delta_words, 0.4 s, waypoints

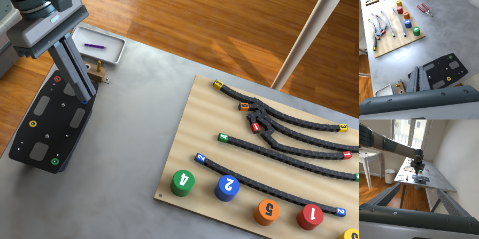R -464 597 703, 87 30 -40, -38 -12 -92, 128. L -25 759 527, 47 82 -31, -56 1 -83, 4. Camera 839, 16 83 53, 98 -19 0

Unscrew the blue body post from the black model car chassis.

R right 0 tipaway 0 L left 1 up 5 near 1 ccw 14 close 4
